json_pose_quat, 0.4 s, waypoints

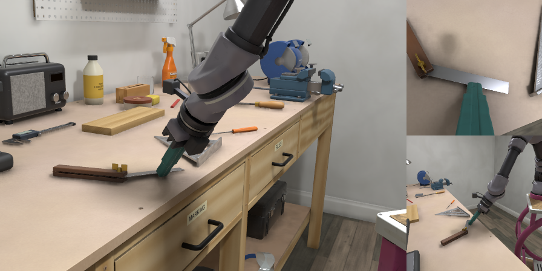R 662 412 15, 56 24 -79, 39 -92 0, 0. Camera -132 617 300, 91 -33 -25, -33 -94 3
{"arm": {"position": [0.662, 0.412, 0.015], "rotation": [0.063, -0.928, -0.189, -0.315], "gripper": 0.000}}

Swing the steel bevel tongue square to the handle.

{"arm": {"position": [0.693, 0.423, 0.015], "rotation": [0.064, -0.928, -0.188, -0.315]}}
